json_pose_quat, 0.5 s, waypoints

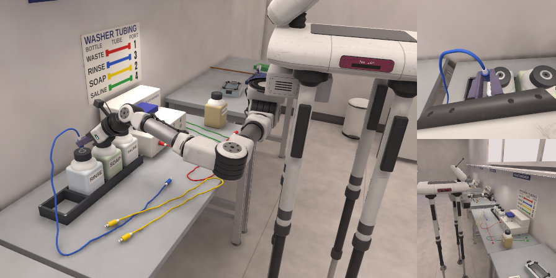R 823 254 243, 84 3 -55, 4 -100 1, 15. Base. Camera 157 1217 823, 20 -87 -45, -97 -25 4
{"arm": {"position": [0.823, 0.254, 0.243], "rotation": [0.006, -0.879, -0.020, -0.476], "gripper": 0.015}, "base": [0.000, 0.000, 0.000]}

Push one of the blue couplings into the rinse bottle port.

{"arm": {"position": [0.829, 0.260, 0.237], "rotation": [-0.003, -0.869, 0.000, -0.495], "gripper": 0.000}}
